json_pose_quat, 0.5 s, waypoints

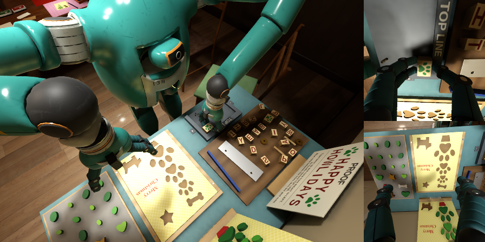R 372 -289 265, 0 0 -100, 0 100 0, 126, tips 0 -75 146, 12 74 147, -12 74 147. L 338 52 38, -1 0 -100, 100 -1 -1, 28, tips 0 23 146, 12 -22 147, -12 -22 147. Base. Camera 561 -256 664, -43 32 -85, 63 78 -3
{"right": {"position": [0.372, -0.289, 0.265], "rotation": [0.000, 0.001, 1.000, 0.001], "gripper": 0.126, "thumb": [0.000, -0.075, 0.146], "index": [0.012, 0.074, 0.147], "middle": [-0.012, 0.074, 0.147]}, "left": {"position": [0.338, 0.052, 0.038], "rotation": [0.002, -0.711, -0.703, 0.003], "gripper": 0.028, "thumb": [0.000, 0.023, 0.146], "index": [0.012, -0.022, 0.147], "middle": [-0.012, -0.022, 0.147]}, "base": [0.000, 0.000, 0.000]}

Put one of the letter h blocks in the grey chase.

{"left": {"position": [0.338, 0.053, 0.054], "rotation": [0.002, -0.712, -0.702, 0.003], "gripper": 0.040, "thumb": [0.000, 0.029, 0.146], "index": [0.012, -0.028, 0.146], "middle": [-0.012, -0.027, 0.147]}}
